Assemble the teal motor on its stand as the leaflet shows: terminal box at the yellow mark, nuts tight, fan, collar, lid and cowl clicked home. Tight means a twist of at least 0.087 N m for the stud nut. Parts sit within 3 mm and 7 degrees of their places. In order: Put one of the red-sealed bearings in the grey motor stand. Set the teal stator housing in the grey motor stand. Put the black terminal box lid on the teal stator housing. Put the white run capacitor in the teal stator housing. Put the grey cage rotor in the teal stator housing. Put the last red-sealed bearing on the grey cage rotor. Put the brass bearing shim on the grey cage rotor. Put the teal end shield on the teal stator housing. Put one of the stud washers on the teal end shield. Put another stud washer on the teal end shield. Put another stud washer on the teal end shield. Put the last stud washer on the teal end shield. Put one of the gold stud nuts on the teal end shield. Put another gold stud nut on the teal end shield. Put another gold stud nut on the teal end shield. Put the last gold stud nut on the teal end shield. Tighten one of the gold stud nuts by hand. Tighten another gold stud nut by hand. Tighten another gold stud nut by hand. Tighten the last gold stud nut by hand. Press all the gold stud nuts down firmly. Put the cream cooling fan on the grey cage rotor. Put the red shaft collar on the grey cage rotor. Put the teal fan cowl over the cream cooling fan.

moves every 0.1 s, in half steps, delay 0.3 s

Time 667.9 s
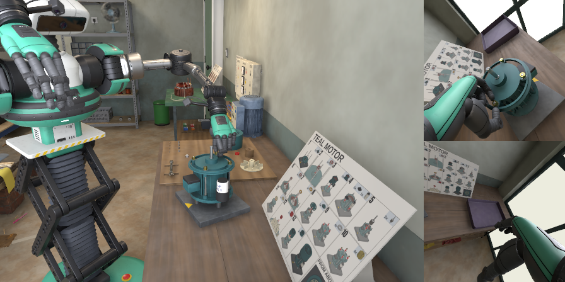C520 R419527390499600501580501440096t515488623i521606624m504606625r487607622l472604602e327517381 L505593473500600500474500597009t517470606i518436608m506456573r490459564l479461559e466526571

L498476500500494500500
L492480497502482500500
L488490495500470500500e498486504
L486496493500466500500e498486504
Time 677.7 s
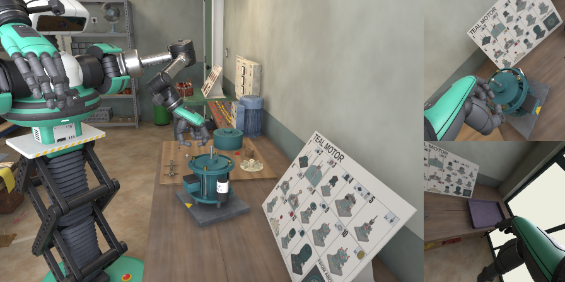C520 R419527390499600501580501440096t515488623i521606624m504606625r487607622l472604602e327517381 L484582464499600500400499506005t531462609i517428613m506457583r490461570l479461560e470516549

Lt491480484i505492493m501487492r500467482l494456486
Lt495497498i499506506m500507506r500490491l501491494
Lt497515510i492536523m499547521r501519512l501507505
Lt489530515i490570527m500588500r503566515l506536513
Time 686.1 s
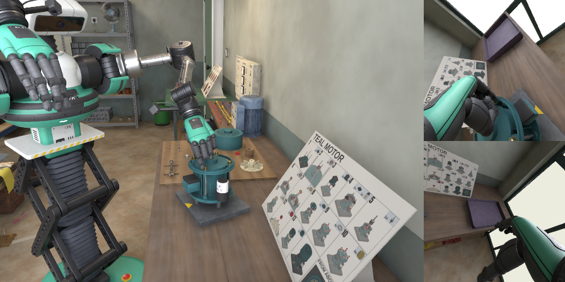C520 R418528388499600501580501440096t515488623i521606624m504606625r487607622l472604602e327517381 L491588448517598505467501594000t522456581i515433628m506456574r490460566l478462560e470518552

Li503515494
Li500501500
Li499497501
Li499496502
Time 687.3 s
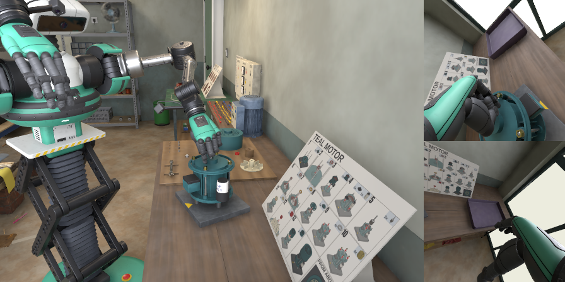C520 R419527390499600500580501440096t515488623i521606624m504606625r487607622l472604602e327517381 L495587450518598507464500593000t522456580i517453624m506456574r490460566l478462560e470518552

L477508488
L469510478
L484508473
L500504474
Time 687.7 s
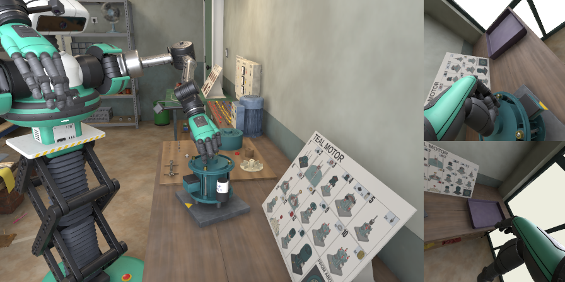C520 R419527390499600501580501440096t515488623i521606624m504606625r487607622l472604602e327517381 L494587450518598507464500593000t522456580i517452624m506456574r490460566l478462560e470518552

L507502480
L505502486i499496502e501496484
L502500494i500500501e497494490
Li499498501
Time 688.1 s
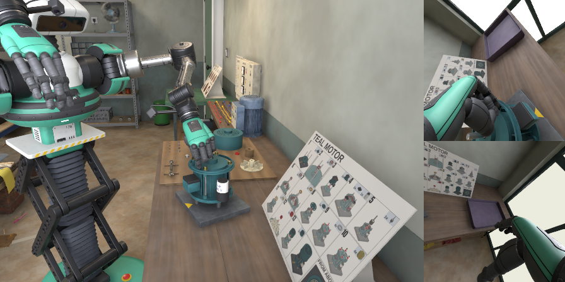C520 R419527389499600501580501440096t515488623i521606624m504606625r487607622l472604602e327517381 L490589445518598507464500593000t522456580i517452624m506456574r490460566l478462559e471519546

Li500503499
hold
hold
hold
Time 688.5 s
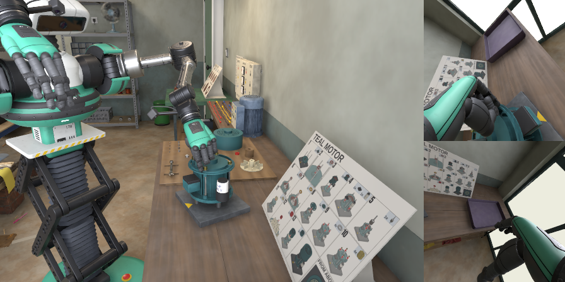C520 R419527390499600501580501440096t515488623i521606624m504606625r487607622l472604602e327517381 L491589443518598507464500593000t522456580i517450625m506456574r490460566l478462559e471518544

L502500504
hold
L502500504
hold
L500500500
hold
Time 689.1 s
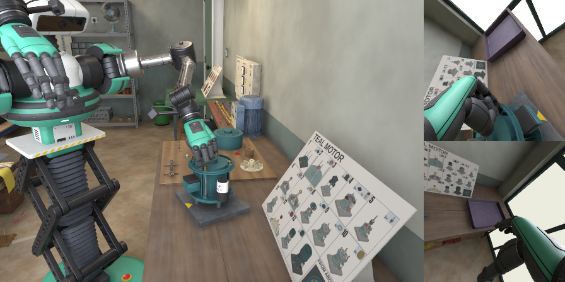C520 R419527390499600501580501440096t515488623i521606624m504606625r487607622l472604602e327517381 L492589443518598507464500593000t522456580i517452624m506456574r490460566l478462559e471518545

L508502503
L525502510
L535502514
L535502516
hold
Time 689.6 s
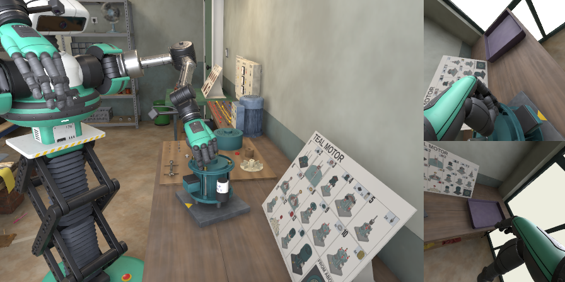C520 R419527390499600501580501440096t515488623i521606624m504606625r487607622l472604602e327517381 L492589443518598506464500593000t522456580i517452624m506456574r490460566l478462559e471518545

hold
hold
L529502520
L528502524i499497501
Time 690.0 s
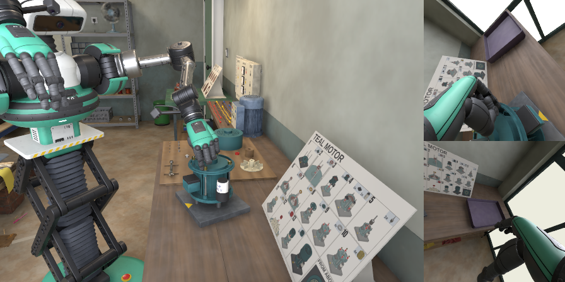C520 R417527389500600501580501440096t515488623i521606624m504606625r487607622l472604602e326517381 L493589443517598506466500594000t522456580i518454624m506456574r490460566l478462559e471519545

L528502524
hold
Li498501499
hold
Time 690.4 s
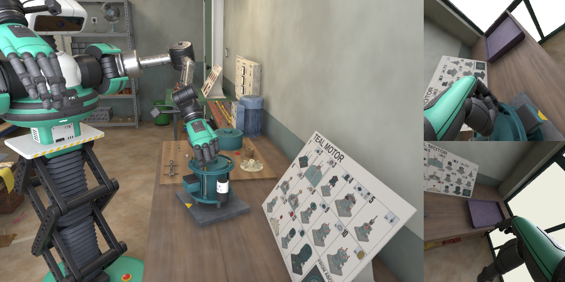C520 R418527389500600501580501440096t515488623i521606624m504606625r487607622l472604602e327517381 L492589444517598505466500594000t522456580i518452625m506456574r490460566l478462559e471519547

Li498502499
Li499505498
L533504520
Li499506498
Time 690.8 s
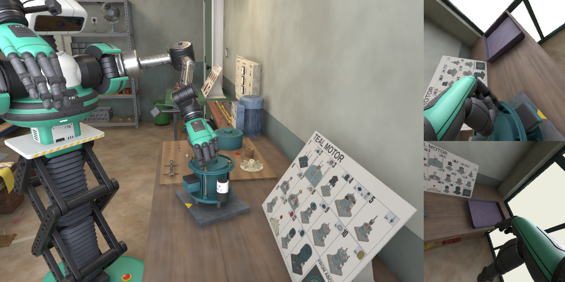C520 R418527389500600501580501440096t515488623i521606624m504606625r487607622l472604602e327517381 L492589444516598505466501594000t522456580i518449625m506456574r490460566l478462559e471519547

L533504522
Li500507497
Li500505498
Li500506498
L533502522i500507497
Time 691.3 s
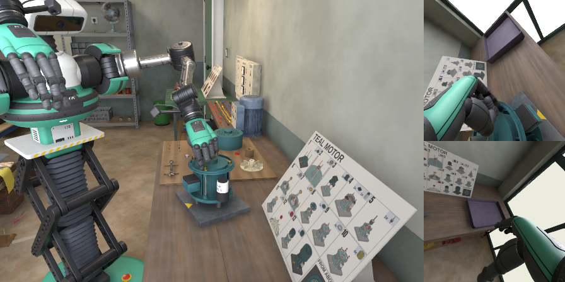C520 R418527389500600501580501440096t515488623i521606624m504606625r487607622l472604602e327517381 L492589444516599505466501594000t522456580i517450625m506456574r490460566l478462559e471519547

Li501508497
hold
L532502524i501510496
Li501511496
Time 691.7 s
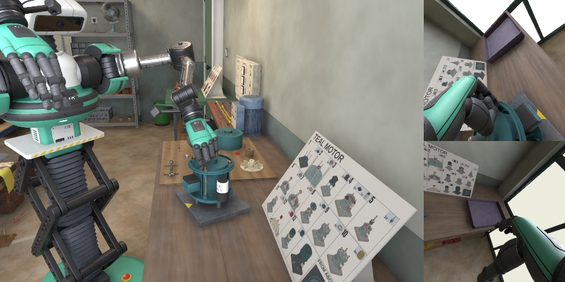C520 R418527389500600501580501440096t515488623i521606624m504606625r487607622l472604602e327517381 L492589444516599505466501594000t522456580i517449625m506456574r490460566l478462559e471519547

Li501512495
Li502513494
hold
Li501513495
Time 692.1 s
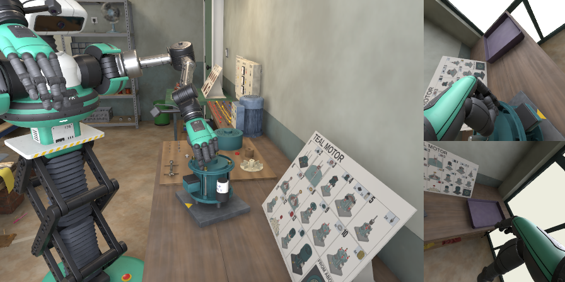C520 R418527389500600501580501440096t515488623i521606624m504606625r487607622l472604602e327517381 L492589445516599505466501594000t522456580i517449626m506456574r490460566l478462559e471519548

L528504524i501514494
L528502526i502516494
L530502530i502512495
L530502532
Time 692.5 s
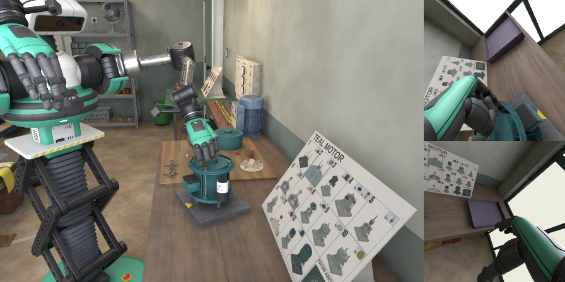C520 R418527389500600501580501440096t515488623i521606624m504606625r487607622l472604602e327517381 L492589444516599505467501594000t522456580i517449625m506456574r490460566l478462559e471519548

L528502534i503515494
L530502534i503515494
L530502532i504519492
L526502536i502518493
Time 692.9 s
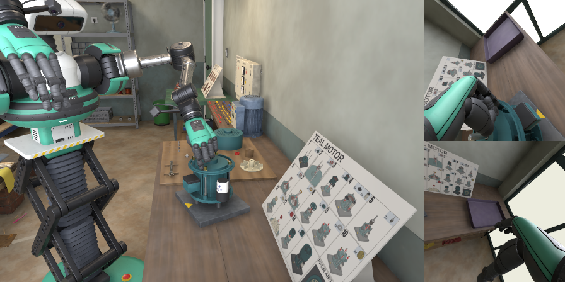C520 R418528388500600501580501440096t515488623i521606624m504606625r487607622l472604602e327517381 L491589445517599505467501594000t522456580i517447626m506456574r490460566l478462559e471519549

L502498524i499502499
L487494511i498493504
L484492499i499495502
L497492492502500500500i499496502
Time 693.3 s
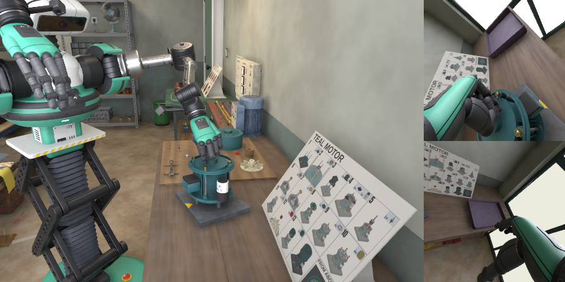C520 R420527390499600500580501440096t515488623i521606624m504606625r487607622l472604602e327517381 L495589452517598506464500593000t521456580i520463620m506456574r490460566l478462559e470519552

L513496493i500498501
L514498497i499498501
Li499498501
Li499498501
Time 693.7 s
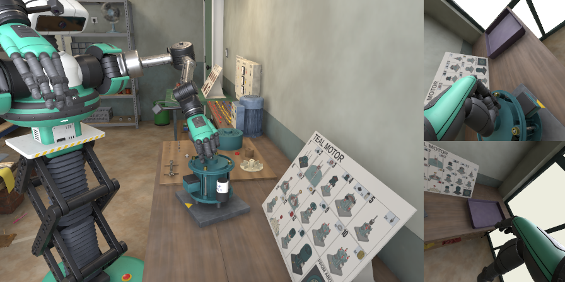C520 R419527389499600501580501440096t515488623i521606624m504606625r487607622l472604602e327517381 L494587451518598507464500593000t521457581i518456623m506456574r490460566l478462559e470519553

L498498500
hold
hold
L502488500
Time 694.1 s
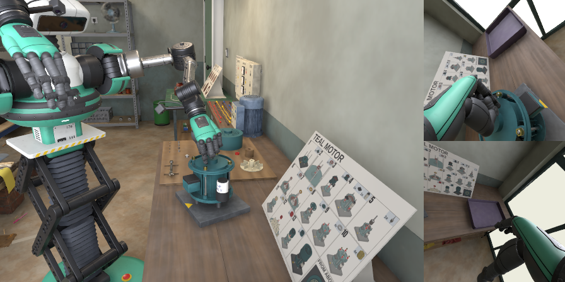C520 R419527390499600500580501440096t515488623i521606624m504606625r487607622l472604602e327517381 L495587451517598507464500593000t521456580i517453624m506456574r490460566l478462559e470519552

L502472502e496482506
L497458516498500502500
L490454537498502504500
L484468563497502508500
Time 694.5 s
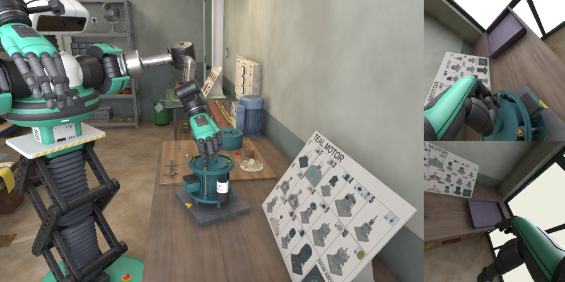C520 R419527390499600501580501440096t515488623i521606624m504606625r487607622l472604602e327517381 L495586451517598507464500593000t521456580i517454624m506456574r490460566l478462559e470518552

L480492585497504512500
L496510592495504514500
L520518590495504516500
L546518569497504516500
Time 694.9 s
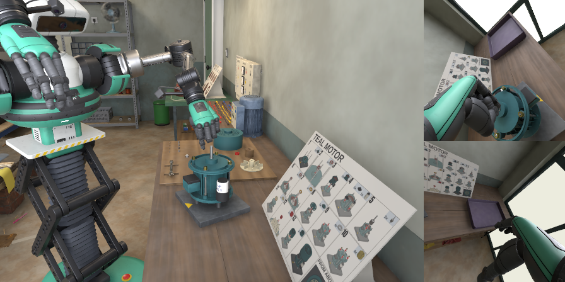C520 R419527389499600501580501440096t515488623i521606624m504606625r487607622l472604602e327517381 L492578461514599505466500594000t521456580i517454624m506456574r490460566l478462559e468517562

L567516543497504514500
L561520520497502510500
L532526506e509500489
L510522501e507498492
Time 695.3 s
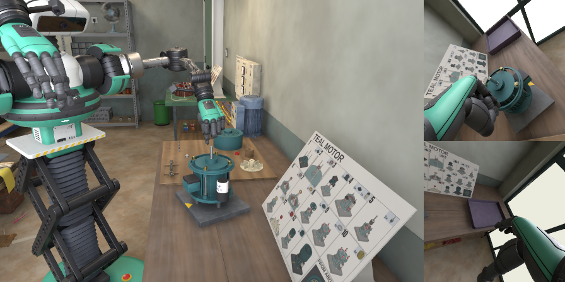C520 R419527390499600500580501440096t515488623i521606624m504606625r487607622l472604602e327517381 L498582478503600501469500595000t521456580i517454624m506456574r490460566l478462559e461524579

L500510502e502498498
hold
hold
L498500498
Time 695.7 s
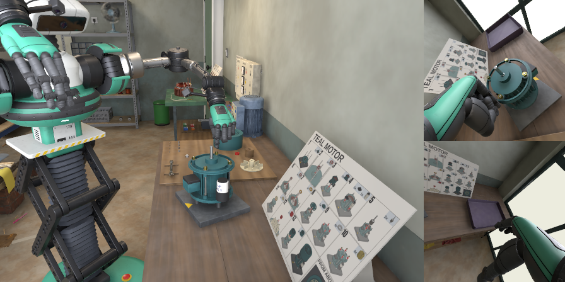C520 R419527389499600501580501440096t515488623i521606624m504606625r487607622l472604602e327517381 L505586479500600500469500595000t521456580i517454624m506456574r490460566l478462559e462524577

L497496486
L496492476502500500500
L498494474
L499498480
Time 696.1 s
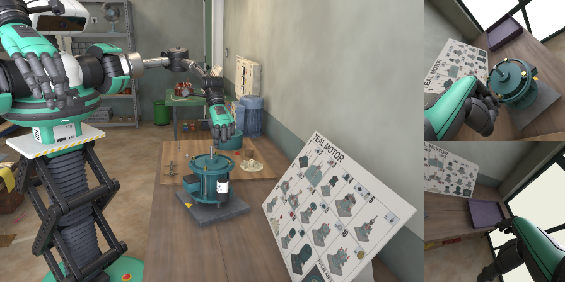C520 R419527390499600500580501440096t515488623i521606624m504606625r487607622l472604602e327517381 L504586479500600500469500595000t521456580i517454624m506456574r490460566l478462559e462524577

L499506490
L498512498
L500510500
hold
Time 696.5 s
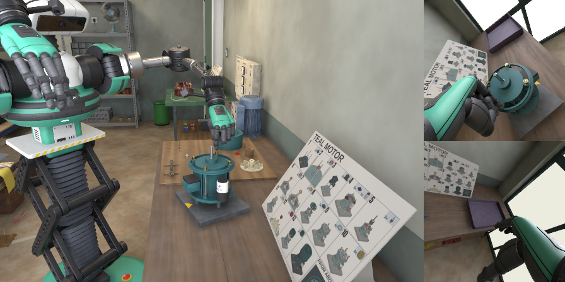C520 R419527389499600501580501440096t515488623i521606624m504606625r487607622l472604602e327517381 L504586474500600501469499595000t521456580i517454624m506456574r490460566l478462559e464523573

L500506502
hold
L500504502i500497501
L496500502
L490498499
L482500495i499496501
